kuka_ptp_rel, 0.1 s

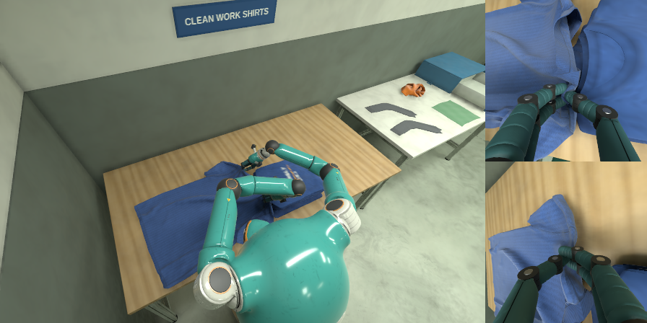R joints 55 52 -39 93 76 -64 135, 570 -161 92, 34 47 -82, -1 -86 -50, 0, tips 0 -2 144, 12 -3 143, -12 6 148. L joints 106 -7 -86 83 -111 99 17, 337 -169 102, 45 22 -86, -2 -96 -26, 0, tips 0 7 145, 12 -6 148, -12 -6 148. Torso joints 476. Base. Camera -116 265 1099, 55 -34 -76, -48 -88 4

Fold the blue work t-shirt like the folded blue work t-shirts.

R: PTP_REL {A1 -1.42, A2 0.18, A3 1.33, A4 -0.71, A5 2.32, A6 1.27, A7 -2.16}
L: PTP_REL {A1 0.32, A2 -1.26, A3 -0.25, A4 -1.72, A5 0.25, A6 0.17, A7 -0.58}
